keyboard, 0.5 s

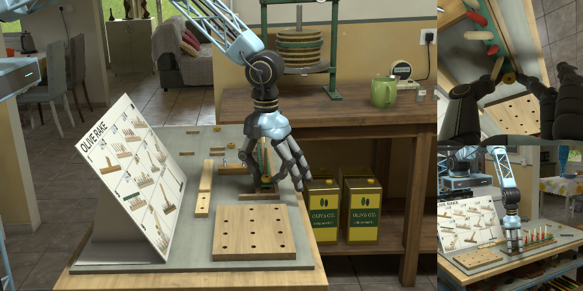R 103 494 1119, 1 100 0, 88 0 -47, 29, tips 0 -29 175, 30 99 175, 0 23 178, -30 96 176. Base. Camera 565, -2 34 94, 100 5 0

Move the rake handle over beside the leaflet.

> a20 r40 w9 q3 z11 thumb 0 -4 1 index 0 22 -16 middle 0 7 0 ring 0 25 -16
